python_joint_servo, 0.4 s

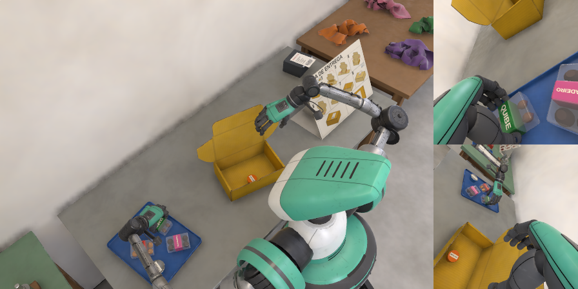R joints 65 84 -28 125 116 -71 -30, 404 -223 317, 24 4 -97, 34 93 13, 73, tips 15 2 124, 21 91 125, 4 91 126, -13 91 122, -27 93 108. L joints 43 46 -28 79 92 -73 -69, 558 263 33, 13 -11 -99, -26 96 -14, 52, tips 15 -11 124, 21 -78 126, 3 -79 125, -13 -79 121, -27 -75 109. Torso joints 232. Base. Camera -154 502 1378, 48 -39 -78, -70 -71 -7
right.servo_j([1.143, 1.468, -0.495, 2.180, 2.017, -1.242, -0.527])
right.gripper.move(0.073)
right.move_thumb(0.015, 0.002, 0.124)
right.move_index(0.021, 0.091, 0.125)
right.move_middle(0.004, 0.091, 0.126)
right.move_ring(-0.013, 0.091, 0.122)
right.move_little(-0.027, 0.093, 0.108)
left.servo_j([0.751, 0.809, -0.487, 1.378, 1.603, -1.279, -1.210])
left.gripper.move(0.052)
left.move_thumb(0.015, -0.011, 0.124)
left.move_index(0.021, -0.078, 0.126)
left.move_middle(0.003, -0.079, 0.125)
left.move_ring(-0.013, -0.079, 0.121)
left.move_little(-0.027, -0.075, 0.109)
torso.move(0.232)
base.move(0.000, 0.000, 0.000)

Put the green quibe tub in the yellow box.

right.servo_j([1.142, 1.470, -0.495, 2.180, 2.019, -1.241, -0.528])
right.move_thumb(0.015, 0.003, 0.124)
left.servo_j([0.791, 0.834, -0.469, 1.431, 1.612, -1.328, -1.141])
left.gripper.move(0.037)
left.move_thumb(0.015, -0.024, 0.123)
left.move_index(0.021, -0.072, 0.124)
left.move_middle(0.004, -0.075, 0.124)
left.move_ring(-0.012, -0.077, 0.121)
